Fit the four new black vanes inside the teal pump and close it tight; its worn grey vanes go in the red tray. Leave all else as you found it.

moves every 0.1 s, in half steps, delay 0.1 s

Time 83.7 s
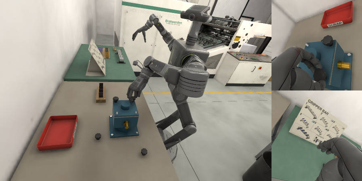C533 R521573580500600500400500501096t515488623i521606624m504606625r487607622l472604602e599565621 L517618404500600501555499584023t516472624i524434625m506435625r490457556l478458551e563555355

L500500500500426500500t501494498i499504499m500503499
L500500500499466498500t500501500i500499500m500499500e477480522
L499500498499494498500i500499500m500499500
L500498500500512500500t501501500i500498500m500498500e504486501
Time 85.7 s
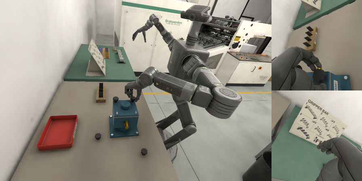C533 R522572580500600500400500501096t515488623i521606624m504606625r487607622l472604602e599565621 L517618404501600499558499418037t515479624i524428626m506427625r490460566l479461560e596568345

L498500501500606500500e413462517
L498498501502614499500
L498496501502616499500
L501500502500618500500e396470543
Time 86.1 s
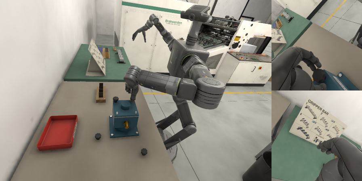C533 R521572579500600500400500501096t515488623i521606624m504606625r487607622l472604602e599565621 L517618404500600499484499401037t515479624i524428626m506427625r490460566l479461560e578561348

L501500502500618500500
L500500500500620500500e413478550
L500500500498620501500t500497500i500504500m500502500e426476551
L500498500498620501500t500495500i500506500m500505500
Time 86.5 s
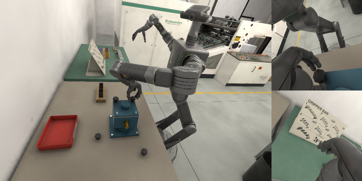C533 R521573580500600500400500501096t515488623i521606624m504606625r487607622l472604602e599565621 L517618404500600500414500450037t515479624i524428626m506427625r490460566l479461560e558555358

L502500499498610501500i499506500e457484537
L502500499500568500500t500496500i499506500m500505500
L501498497500524500500t500501500i500501500m500505500
Lm500505500
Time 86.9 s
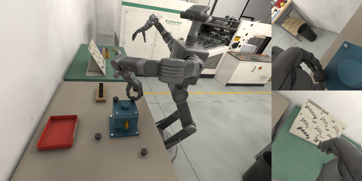C533 R521573580500600500400500501096t515488623i521606624m504606625r487607622l472604602e599565621 L517618405500600500402500521028t515475624i524433626m506432625r490460566l479461560e549552365

L499500498m500505500
Lt500493499i499505499m500501499
Lt501487498i499509498m500504498r500499498l500500498
L499500498500474500500t501480495i498512497m500508496r500500497
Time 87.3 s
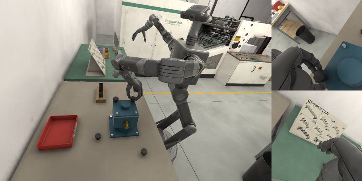C533 R521573580500600500400500501096t515488623i521606624m504606625r487607622l472604602e599565621 L517618405500600500403500523026t515475624i524434626m506435625r490460566l479461560e548552366

L499500498500426500500t501485496i499509497m500507497r500500497l501500497
L499500498500392500500r500500497e542512466
L501500497501384502500r500500497l501499497
L501498497501382502500t502484496i498510497m500508497r500500497e571516453
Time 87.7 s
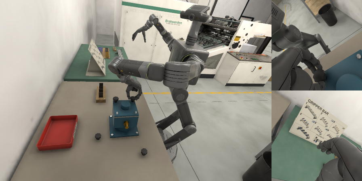C533 R521573580500600500400500501096t515488623i521606624m504606625r487607622l472604602e599565621 L517618405500600500406500466024t514474624i524435625m506435625r490460562l479461556e553554361

L499498498500380500500t503482495i498511497m500509497r500500497l500500498
L499500498500380500500t504480494i498512497m500510496r500499497l500500498
L501500497501382502500l500500498e606528456
L501498497501386502500r500499498l500499498
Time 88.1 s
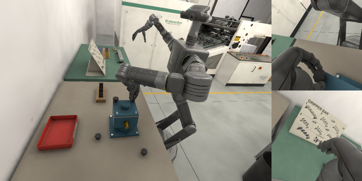C533 R521573580500600500400500501096t515488623i521606624m504606625r487607622l472604602e599565621 L517618405500600499467499406024t514474624i524435626m506435625r490459558l479460553e570558351

L501500497501388502500t504480494
L502500499501394502500
L502500499501404502500r499499499l500499499
L502500499500410500500e558530497
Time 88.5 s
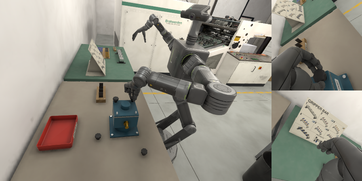C533 R521573580500600500400500501096t515488623i521606624m504606625r487607622l472604602e599564621 L517618404500600500546500411024t514474624i524435626m506435625r490459557l479460552e591565346

L502500499498414501500
L502500499498414501500
L503500501498416501500
L503500501498414501500
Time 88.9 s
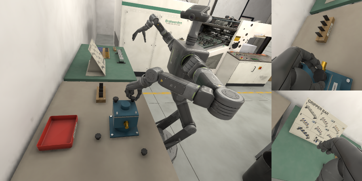C533 R521572580500600500400500501096t515488623i521606624m504606625r487607622l472604602e599565621 L517618404500600500590500457024t514473624i524435626m506435625r490458556l478459551e600570345

L503500501498414501500
L503500501499412498500t505480494r500499499l500499500
L503500501499406498500e404456515
L503500501497402499500
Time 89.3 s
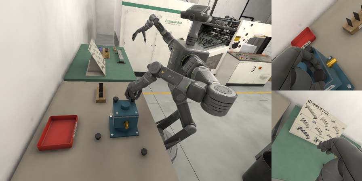C533 R521572579500600500400500501096t515488623i521606624m504606625r487607622l472604602e599565621 L517618404501600502598499521024t515473624i524435626m506435625r490458556l478458551e592566345

L501500502497396499500e367440544
L501500502497388499500
L501498502497382499500
L501500502497384497500t504482495i498512496m499509497e399464565
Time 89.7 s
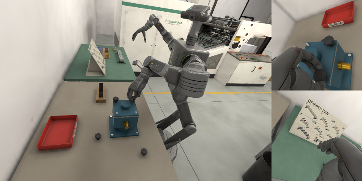C533 R521573580500600500400500501096t515488623i521606624m504606625r487607622l472604602e599565621 L517618404499600502552499585024t516474624i524435626m506435625r490457556l478458551e567555353

L501498502497414497500t502492499i499505499m500504499
L501498502497454499500t500501500i500499500m501500500e469480527
Li500499500m500499500
L500500500500508500500t500502500i500499500m500499500
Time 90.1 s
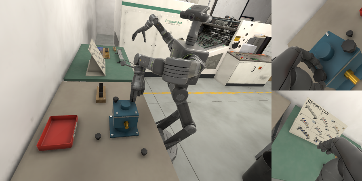C533 R521573580500600500400500501096t515488623i521606624m504606625r487607622l472604602e599565621 L517618404499600500502500600026t515475624i525434626m507434625r490457556l478458551e552550363

L500500500499544498500t500502500i500498500m500498500
L500500500499588498500t500504500i500496500m500497500
L499498498500612500500i499493499m500495499r500501504l501502503e586518446
L501498497501614502500t500502500i499496499m500495499l500501503
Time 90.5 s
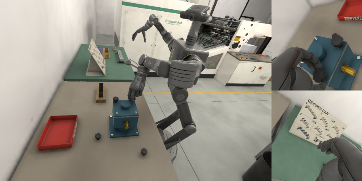C533 R521573580500600500400500501096t515488623i521606624m504606625r487607622l472604602e599565621 L517618405501600500535499594031t515477624i525431626m506431625r490457556l478458551e557551359

L502498499501608502500m500497500r500502506l500501504
L501500497500604500500r500501503
L499498498500598500500l501502504
L497498499501592502500m500501500r500500502
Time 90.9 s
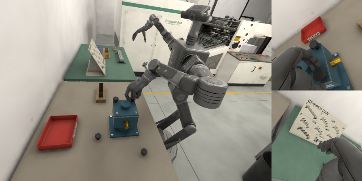C533 R522573580500600500400500501096t515488623i521606624m504606625r487607622l472604602e599564621 L518618404501600500595499530038t515479624i524427625m506427625r490459562l478460556e582560347

L497498499503590501500l501501503
L497500499503588501500r500500502
L497498499503586501500r500500502
L497500499500584500500r500500502l500500501
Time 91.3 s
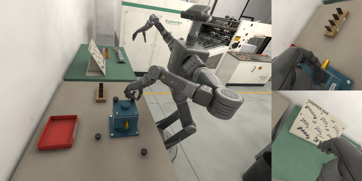C533 R522572580500600500400500501096t515488623i521606624m504606625r487607622l472604602e599564621 L518618405500600500593499464037t515479624i524427625m506427625r490459564l479461559e599569345

L497500499500586500500
L498500501500588500500r500500501
L498498501500590500500
L498498501500596500500
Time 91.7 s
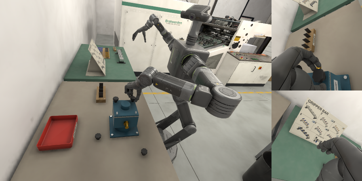C533 R522572580500600500400500501096t515488623i521606624m504606625r487607622l472604602e599564621 L518618404500600499554499416037t515479624i524427625m506428625r490460566l478461560e596568345

L498500501502606499500e413462517
L498500501502612499500
L498498501500616500500
L499500503500618500500e399468540
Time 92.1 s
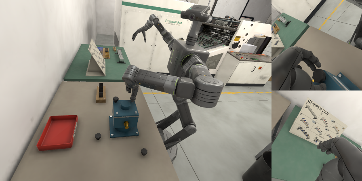C533 R521573579500600500400500501096t515488623i521606624m504606625r487607622l472604602e599565621 L517618404500600500478500403037t515479624i524427625m506428625r490460566l478461560e579561348

L498498501500620500500
L500498500500618500500e414480548
L500500500500618500500t500499500i500501500m500501500e424474551
L500500500498618501500t500495500i500504500m500504500
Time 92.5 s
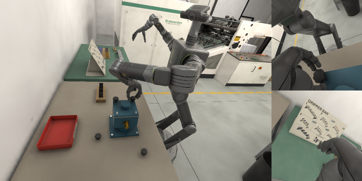C533 R521573580500600500400500501096t515488623i521606624m504606625r487607622l472604602e599564621 L517618405500600501410500456037t515479624i524427625m506428625r490460566l478461560e559555357

L502498499498616501500m500504500e454480540
L502498499500578500500t500496500i500504500m500504500
L502498499500532500500t500501500i500504500m500504500
L501500497i500504500m500504500
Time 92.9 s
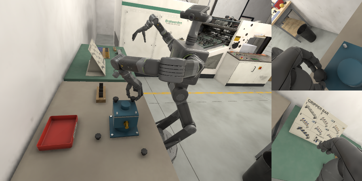C533 R521573580500600500400500501096t515488623i521606624m504606625r487607622l472604602e599565621 L517617405500600500402500522028t515475624i524432625m506432625r490460566l478461560e549551366

Li500504500m500504500
Lt500498500i499500500m500501500
Lt501490498i499503499m500503499r500500499l501500498
L499500498500480500500t501483496i499507498m500507497r500500497
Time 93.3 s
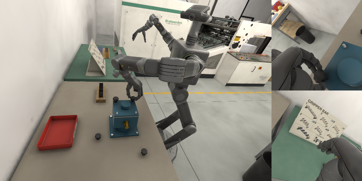C533 R521573580500600500400500501096t515488623i521606624m504606625r487607622l472604602e599565621 L517618405500600500403500523027t515476624i524434625m506435625r490460566l478461560e548551366

L499500498500436500500t502479494i499510497m499509496l501500497
L499500498500398500500t502482495r500500497e540512467
L501500497501384502500t502487497i499508498m500507497r500500497l501500497
L501500497501382502500t502485496i499509498m500508497r500500497e569512453
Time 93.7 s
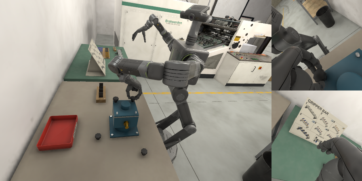C533 R521573580500600500400500501096t515488623i521606624m504606625r487607622l472604602e599565621 L517618405500600500405500470024t514473624i524434625m506435625r490460562l479461556e553553362

L501500497500382500500t503482495m500509497r500500497l500500498
L501500497500382500500t504480494i498510497m500510496r500499497l500500498
L501500497500380500500l500499498
L501500497501384502500r500499498l500499498
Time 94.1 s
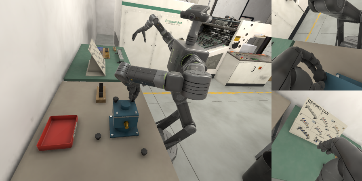C533 R521573580500600500400500501096t515488623i521606624m504606625r487607622l472604602e599565621 L517618405500600499463499407024t514473624i524435625m506435625r490459559l479461553e569557352

L504500499501388502500
L504500499501392502500
L502500499500402500500r499499499l500499499
L502500499500408500500
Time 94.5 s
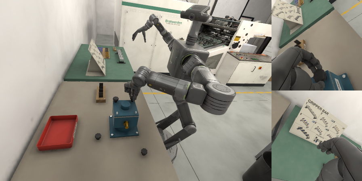C533 R521573580500600500400500501096t515488623i521606624m504606625r487607622l472604602e599565621 L517618404500600500543500410023t514473624i524435625m507435625r490459557l479460552e590565346

L503500501500412500500
L503500501498416501500e528518502
L503500501498416501500t505480494r500499499l500499500
L503500501498414501500
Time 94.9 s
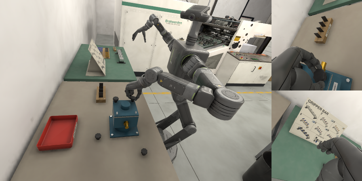C533 R521573580500600500400500501096t515488623i521606624m504606625r487607622l472604602e599565621 L517618404501600501589500454023t514473624i524435625m507435625r490458556l478459551e600570345

L503500501498414501500
L501500502498412501500e437466505
L501500502497408499500e409448512
L501500504497404499500
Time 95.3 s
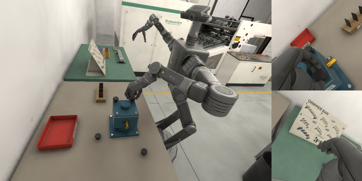C533 R521572579500600500400500501096t515488623i521606624m504606625r487607622l472604602e599565621 L517617404500600501598499518023t515473624i524434625m507435625r490457556l478458551e593567345

L501500502497396499500
L501500502497388499500e364446555
L499500503497384499500
L499500503497382499500e393468567
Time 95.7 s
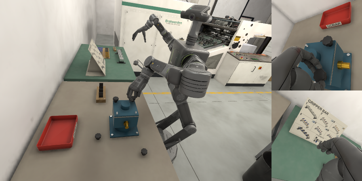C533 R521573580500600500400500501096t515488623i521606624m504606625r487607622l472604602e599565621 L517617404500600502556499583023t515473624i524434625m507435625r490457556l478458551e568555353

L499498503497404499500t502490498i499506499m500505499
L498498501497446499500t501500500i500500501m500501500e462486531
Lt500501500i500499500m500499500
L500500500499502498500t501501500i500498500
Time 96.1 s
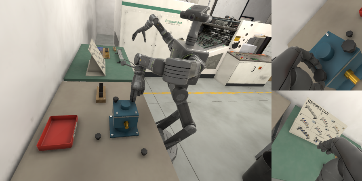C533 R521573580500600500400500501096t515488623i521606624m504606625r487607622l472604602e599565621 L517617404499600500503500600026t514474624i524433626m507434625r490457556l478458551e553551363

L500500500499534498500t501502499i500498499m500498499
L500500500500580500500t501503500i500497500m500498500
L499500498500608500500t500503500i500497500m500496500e581516445
L501498497500614500500
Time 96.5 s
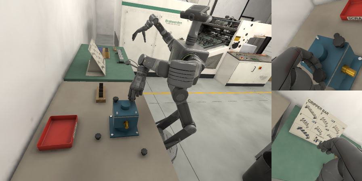C533 R521573580500600500400500501096t515488623i521606624m504606625r487607622l472604602e599565621 L517618405500600501541499591031t515477624i524430625m507431625r490457556l478458551e557551360

L502498499500610500500m500497500r500501501l500501501
L502498499501606502500i500499500r500501502l500500503
L499500498501602502500r500502506l500501504
L499500498501596502500r500501504l501503504
